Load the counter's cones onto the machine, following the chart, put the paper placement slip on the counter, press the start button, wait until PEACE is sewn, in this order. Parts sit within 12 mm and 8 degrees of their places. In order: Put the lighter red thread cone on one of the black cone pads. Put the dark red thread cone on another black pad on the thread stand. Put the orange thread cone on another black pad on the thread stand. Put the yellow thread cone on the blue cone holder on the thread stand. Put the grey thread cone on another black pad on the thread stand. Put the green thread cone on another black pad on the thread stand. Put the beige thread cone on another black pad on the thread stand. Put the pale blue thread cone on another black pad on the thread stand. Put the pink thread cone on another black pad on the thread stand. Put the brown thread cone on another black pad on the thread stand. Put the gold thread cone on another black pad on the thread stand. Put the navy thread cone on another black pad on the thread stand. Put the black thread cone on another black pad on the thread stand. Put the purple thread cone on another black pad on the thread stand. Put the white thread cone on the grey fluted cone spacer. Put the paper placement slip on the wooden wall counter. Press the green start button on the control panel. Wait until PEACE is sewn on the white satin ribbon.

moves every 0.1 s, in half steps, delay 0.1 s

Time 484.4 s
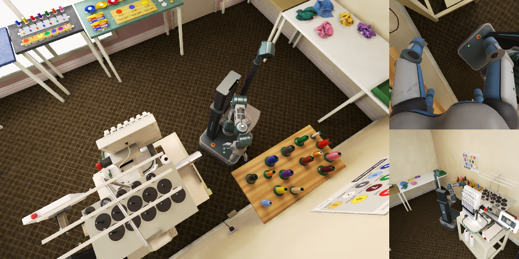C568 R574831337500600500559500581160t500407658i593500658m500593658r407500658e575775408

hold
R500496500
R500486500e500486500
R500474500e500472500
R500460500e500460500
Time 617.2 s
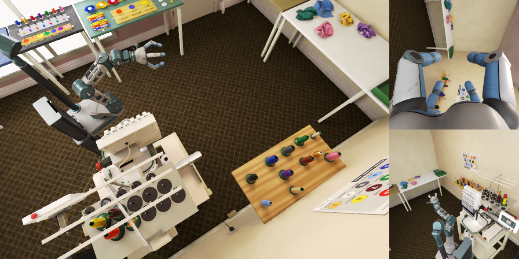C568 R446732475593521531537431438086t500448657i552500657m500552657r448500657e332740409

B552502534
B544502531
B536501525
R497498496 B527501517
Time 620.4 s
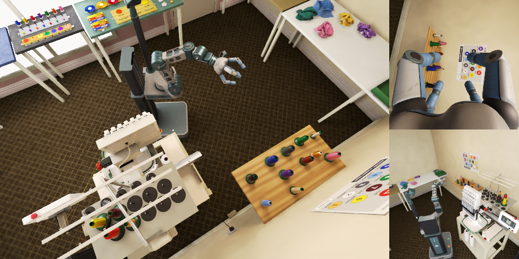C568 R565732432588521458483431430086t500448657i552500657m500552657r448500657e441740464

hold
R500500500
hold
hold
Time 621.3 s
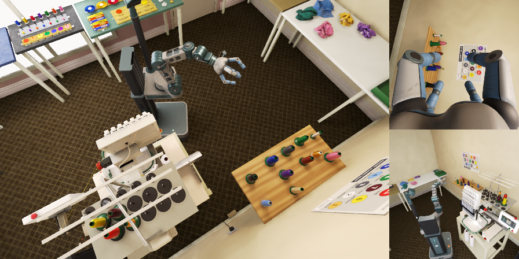C568 R565732432588521458483431430086t500448657i552500657m500552657r448500657e441740464

B508500492
B516500483
B524500477
B530499472
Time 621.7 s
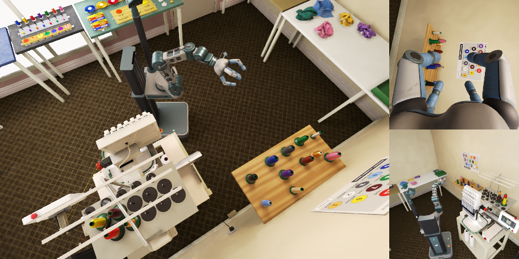C568 R566731427587521455481431430086t500448657i552500657m500552657r448500657e444740464

R501500498 B537499466
B543499459
B549498452
R501502498 B554498443
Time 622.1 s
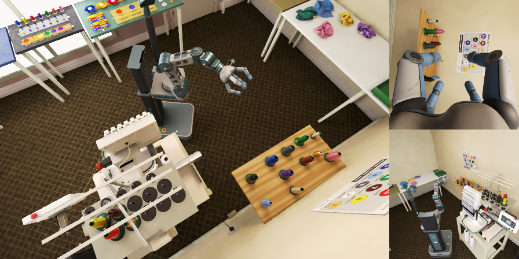C568 R573731410581521446473431433086t500448657i552500657m500552657r448500657e456740460

B558497438
B562497434
B565496430
R500500498 B568496427
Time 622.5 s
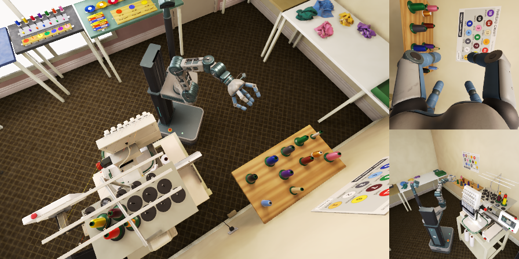C568 R580732380569521431461431439086t500448657i552500657m500552657r448500657e474740452

B569495425
B570495425
B570495426
B569495427
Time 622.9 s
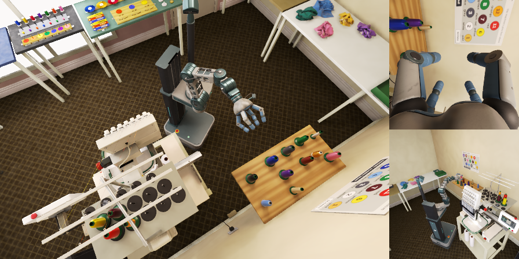C568 R580732344552521417448431450086t500448657i552500657m500552657r448500657e494740438

B568495428
B565496431
B562496435
B558496438
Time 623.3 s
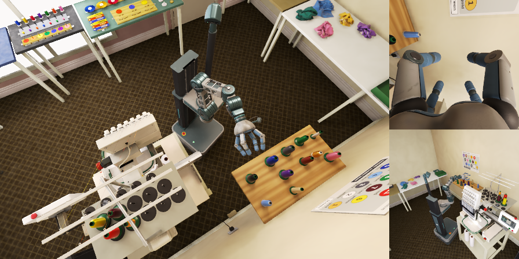C568 R573732309532521408438431463086t500448657i552500657m500552657r448500657e510740421

B553497443
R500500500 B548497451
B543498457
B536498464
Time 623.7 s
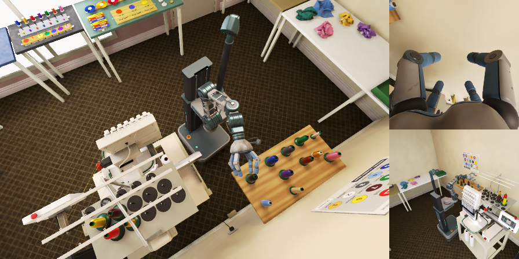C568 R561732283515521403432431475086t500448657i552500657m500552657r448500657e519740404

B529499471
B523499478
R501498502 B516499486
R503500501 B508499493
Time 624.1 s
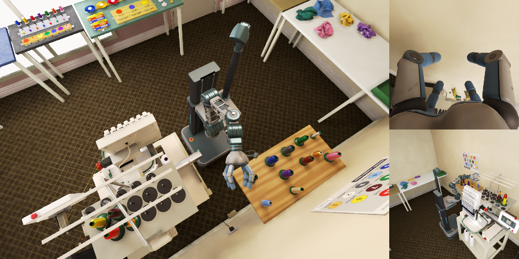C568 R552732269505521402430431482086t500448657i552500657m500552657r448500657e523740394

hold
hold
hold
hold
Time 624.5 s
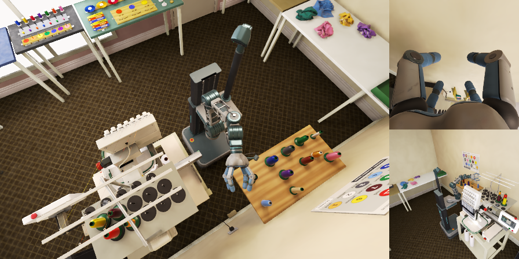C568 R552732267504521402430431482086t500448657i552500657m500552657r448500657e524740392

hold
hold
hold
hold
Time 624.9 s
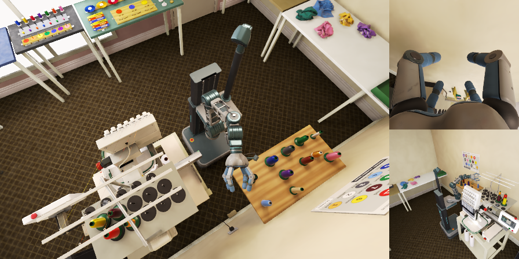C568 R552732267504521402430431482086t500448657i552500657m500552657r448500657e524740392

hold
hold
R508506502498494501500 B500500500
R521512504497488499500
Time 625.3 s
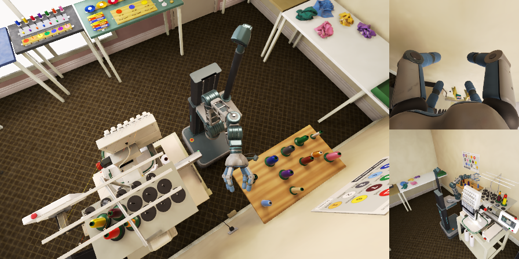C568 R552732267504521402430431482086t500448657i552500657m500552657r448500657e524740392

R539520508497480499500
R559530510496470500500
R583542517495462499500
R602548525496456498500
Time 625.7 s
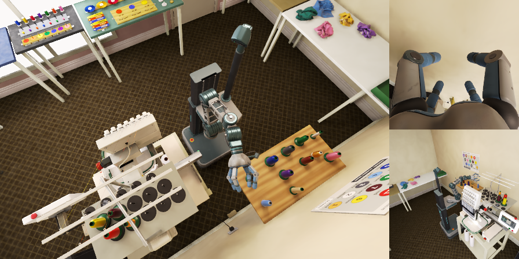C568 R560736268517519403433430475086t500448657i552500657m500552657r448500657e521740395

R615550531497456499500
R617550535497458499500
R615550540497458499500
R613550544498458497500
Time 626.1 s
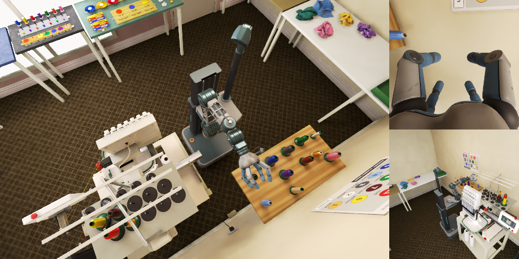C568 R586747276548516414444430456086t500448657i552500657m500552657r448500657e518740394

R610552548498460497500
R609554550497462499500
R608554556497462499500
R605552562498464497500
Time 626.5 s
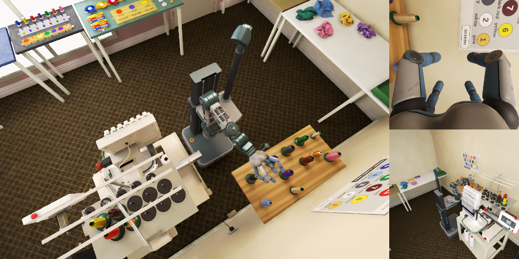C568 R610758286570513430457430443086t500448657i552500657m500552657r448500657e521738389

R599552565498466497500
R597552569498466497500
R595552575498468497500
R592552577497470495500
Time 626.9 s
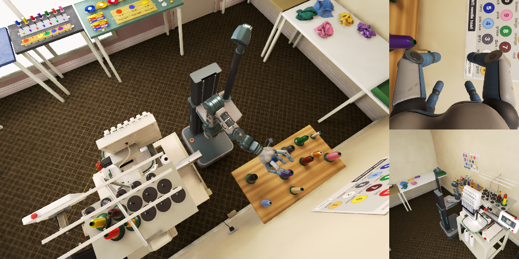C568 R632769301586510449470430435086t500448657i552500657m500552657r448500657e527737381

R589552583498470497500
R585550585500470496500
R581548585500472496500
R576548585498474497500
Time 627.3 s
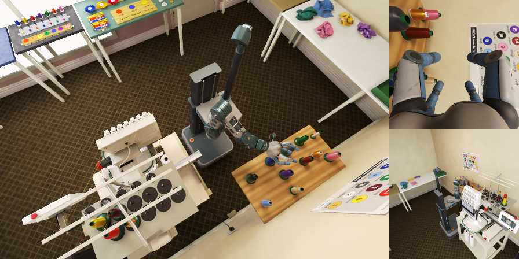C568 R648778317594507466481430432086t500448657i552500657m500552657r448500657e537737373

R567544577498478497500
R555536568500482496500
R540526551501486497500
R527518535499490498500e524508489
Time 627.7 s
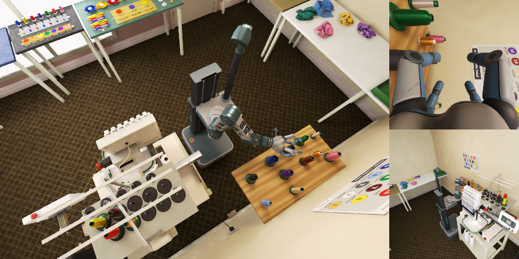C568 R664788335598504483490430430086t500448657i552500657m500552657r448500657e551738366

R513510518
hold
hold
hold
R498512501
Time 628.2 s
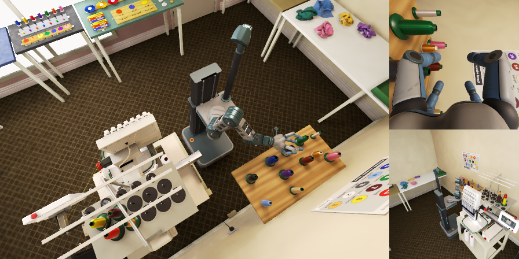C568 R666790338599503486492429430086t500448657i552500657m500552657r448500657e554739364

R497528502
R497544502
R497548502
R499546503
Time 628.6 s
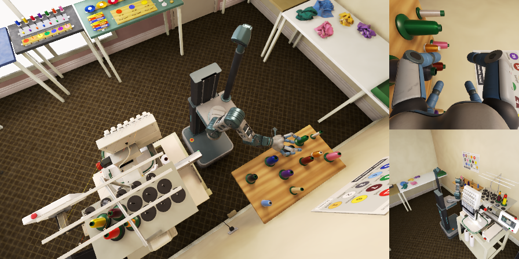C568 R666795338599504485492429430086t500448657i552500657m500552657r448500657e557741362

R500540500
R500528500
R500518500
hold
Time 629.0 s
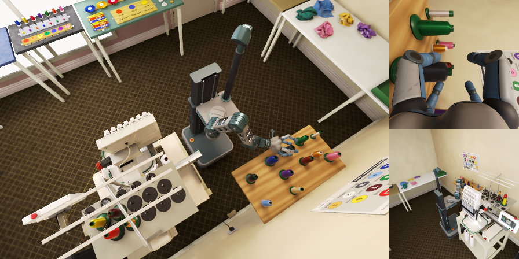C568 R666804339599503485492429430086t500448657i552500657m500552657r448500657e563745357

R500504500
hold
Rt500512500i488500500m500488500r512500500
hold
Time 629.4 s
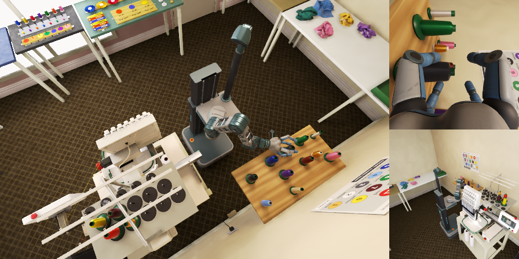C568 R666805339599503485492429430086t500448657i552500657m500552657r448500657e563746357

Rt500512500i488500500m500488500r512500500
Rt500496500i488500500m500488500r499500500
Rt500503499i498500499m500498499r504500499
Rt500509497i492500497m500492497r513500496
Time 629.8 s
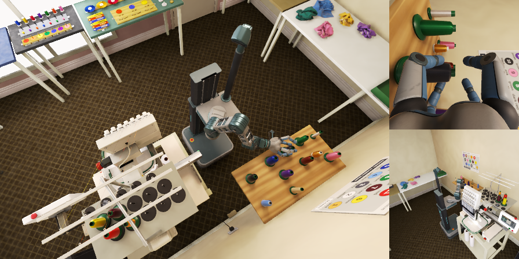C568 R666805339599503486492429430064t500457658i539500657m500539657r456500658e563746357

Rt500516496i486500494m500486494r521500494
Rt500516496i483500494m500483494r523500493
Rt500515496i487500495r524500492
Ri493500498r524500493
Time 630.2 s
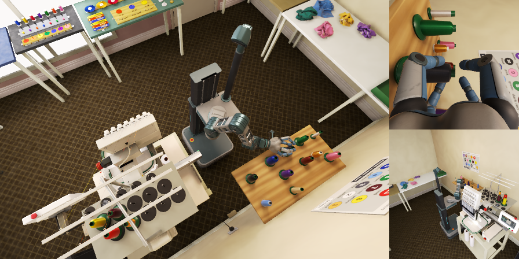C568 R666805339599503486492429430048t500459657i526500653m500527653r457500657e563746357

Ri498500500m500498500
hold
hold
R500490500
R500482500
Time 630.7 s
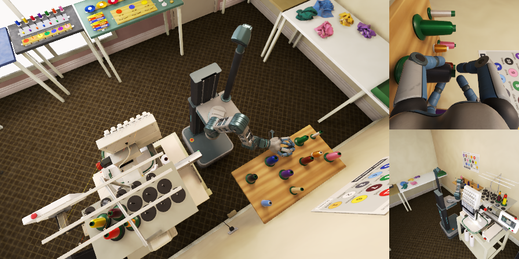C568 R666805339599503486492429430042t500460657i520500651m500521651r457500657e563746357

R500468500
R500456500
R498440501
R498428501
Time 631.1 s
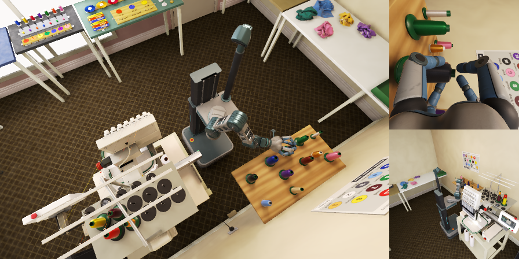C568 R666799339599503486492429430042t500460657i520500651m500521651r457500657e560743360

R500418500
R500414500
R499416498
R500426500
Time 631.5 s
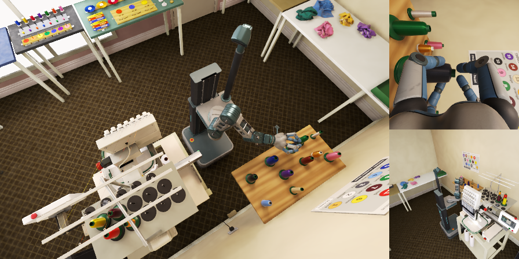C568 R666782339599504486492429430042t500460657i520500651m500521651r457500657e549737368

R500442500
R500460500
R500480500500500500500
R500494500
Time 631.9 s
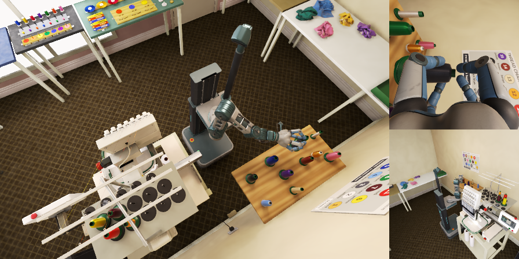C568 R666770339599504486492429430042t500460657i520500651m500521651r457500657e542737373

hold
Rr524501492
hold
R494496494500502500500r524501492
R483490487501504502500r524501492
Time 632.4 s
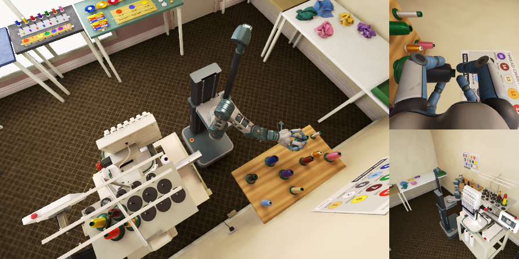C568 R666769339599504486492429430042t500460657i520500651m500521651r457500657e542737373

R468482472501508502500r524501492
R453474458499512503500r524502492
R437468442500518504500r524502492
R423462429501522502500r524502492
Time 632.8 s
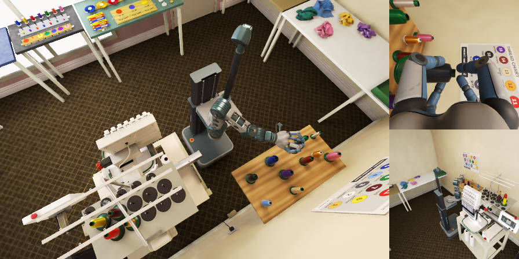C568 R658765331598506479489429430042t500460657i520500651m500521651r457500657e537737375

R413460421500524500500r524502492e447502528
R411460420500526500500r524502492
R409458421500528500500r524502492
R408458424499528498500r524502492
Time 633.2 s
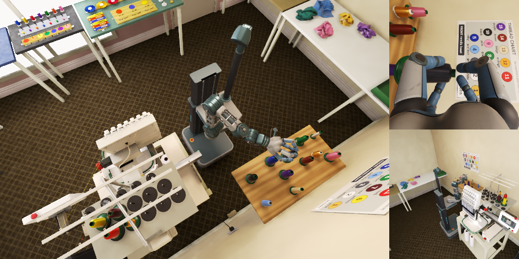C568 R639757315592506462477430433042t500460657i520500651m500521651r457500657e526737382

R406460425499530498500r524502492
R402460425500530500500r524502492
R404460428500530500500r524502492
R402462429499530498500r524502492
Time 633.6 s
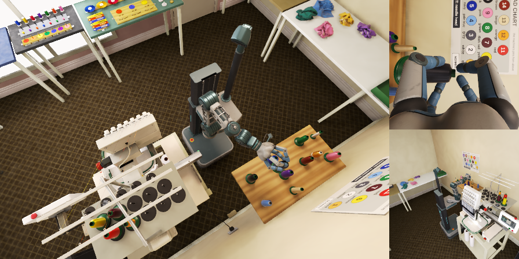C568 R619748298582506443463429440042t500460657i520500651m500521651r457500657e520738389

R400462430499530498500r524502492
R398460434499532498500r524502492
R397462437500532500500r524502492e491498512
R397462441498530501500r524502492
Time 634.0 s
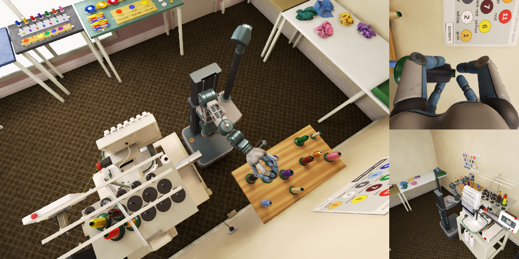C568 R597740283568505426450430449042t500460657i520500651m500521651r457500657e519739393

R402466445497528499500r524502492
R415470452499526498500r524503492
R435478463500522500500r524503492
R453482474500516500500r524503492
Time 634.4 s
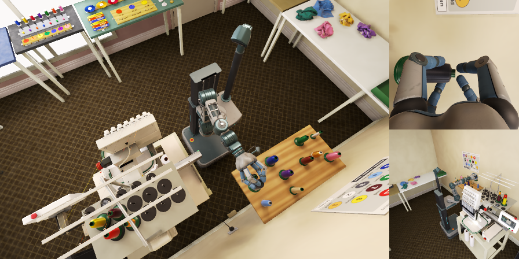C568 R578733272552504415441429461042t500460657i520500651m500521651r457500657e518738394

R470490485r524503492
R489494493499504498500r524503492
Rr524503492
Rr524503492
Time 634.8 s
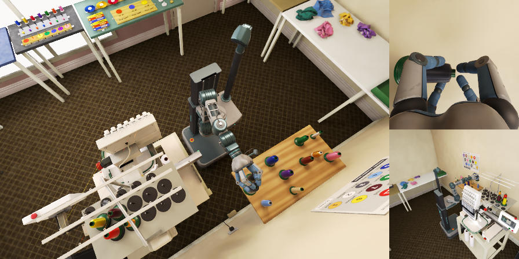C568 R572732269547504412439430464042t500460657i520500651m500521651r457500657e519738394

R501500502r524503492
Rr524503492 B499500501
Rr524503492 B491500508
Rr524503492 B476500521
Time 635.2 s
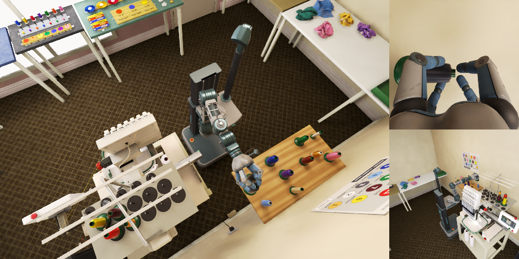C568 R573732269547504412439430464042t500460657i520500651m500521651r457500657e519738394

R499496507r524503492 B461499535
Rr524503492 B452498543
Rr524503492 B449498545
Rr524503492 B453498541
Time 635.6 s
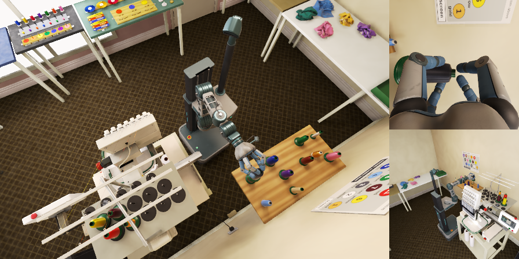C568 R581732289557504418443430457042t500460657i520500651m500521651r457500657e514738405

Rr524503492 B463499532
Rr524504492 B477499519
R502504493r524504492 B491500507
Rr525504492 B497500505
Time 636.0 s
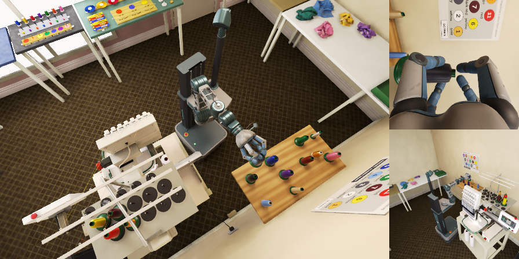C568 R584731305563504423447430453042t500460657i520500651m500521651r457500657e507738417

Rt500513497r525504492 B494500512
Rr525504492 B488500522
Rr524504492 B483499530
R501498502t500514496r524504492 B479499536
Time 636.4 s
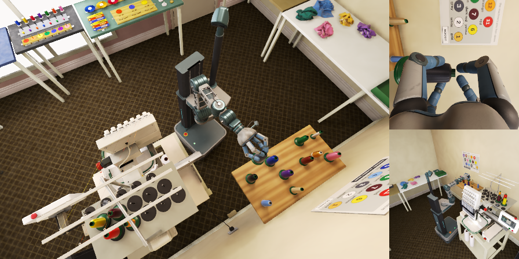C568 R588732311567504426449430451043t500459657i520500651m500521651r458500657e507738418

Rr524504492 B475499541
R500498502r524504492 B472499547
Rr524504492 B468498554
R502500502r524504492 B464498560
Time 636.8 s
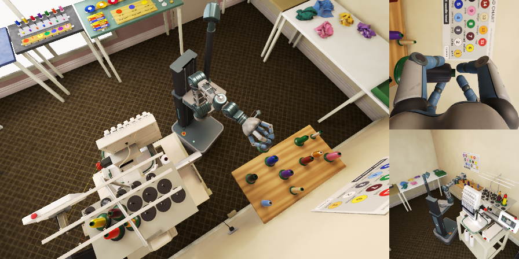C568 R599732329576504436456430444042t500459657i520500651m500521651r458500657e504738424

Rr524504492 B462498563
Rr524504492 B459497568
Rr524504492 B457497573
Rr524504492 B455497575
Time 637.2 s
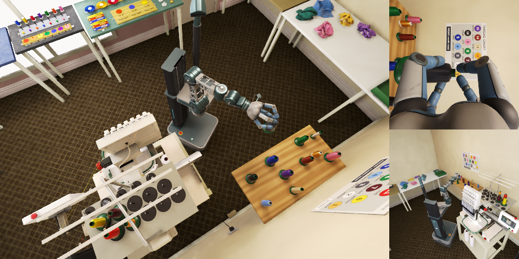C568 R611732360588504453469430436042t500459657i520500651m500521651r458500657e497738433

Rr524504492 B454496577
R500500500500498500500r524504492 B452496581
R500498502r524504492 B452496580
Rr524504492 B451496579
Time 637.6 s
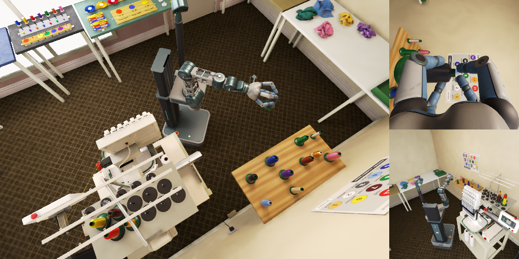C568 R615732399597504476486430430042t500459657i520500651m500521651r458500657e488738442

Rr524504492 B452496581
Rr524504492 B452496580
Rr524504492 B453496578
Rr524504492 B455496575
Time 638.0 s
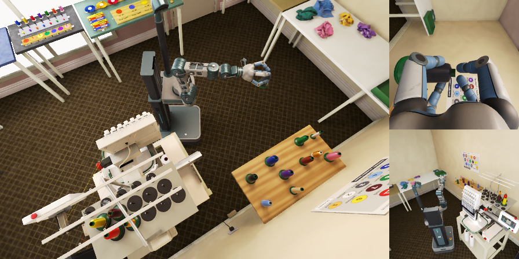C568 R609732439600504501504430429042t500459657i520500651m500521651r458500657e475738448

Rr524504492 B457496572
Rr524504492 B459497568
Rr524504492 B461497563
R500500497r524504492 B464497559
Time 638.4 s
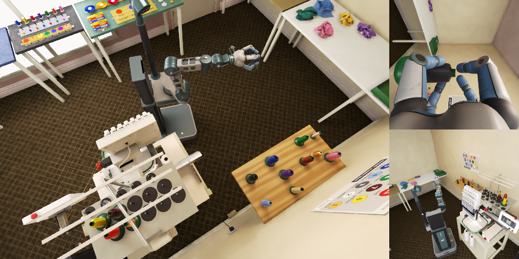C568 R596732471597504523519430432042t500459657i520500651m500521651r458500657e463738451

Rr524504492 B467497554
Rr524504492 B471498547
Rr524504492 B475498540
R502500499r524504492 B479498533
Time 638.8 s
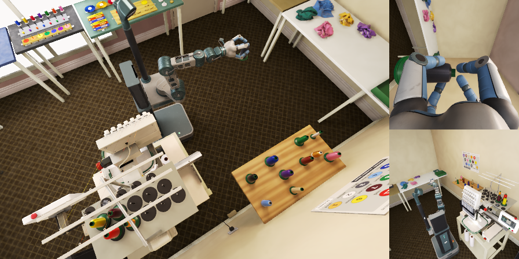C568 R582732494592504539530430436042t500459657i520500651m500521651r458500657e454738452

R502500499r524504492 B483498527
Rr524504492 B487499519
Rr524504492 B491499512
R501500497r524504492 B496499506
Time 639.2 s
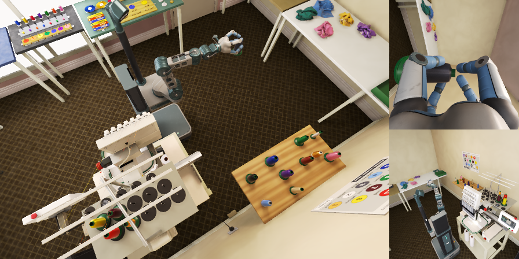C568 R573732503588504547535430438042t500459657i520500651m500521651r458500657e448738451

Rr524505492
Rr524505492
R501500502r524505492
R498498501500502500500r524505492
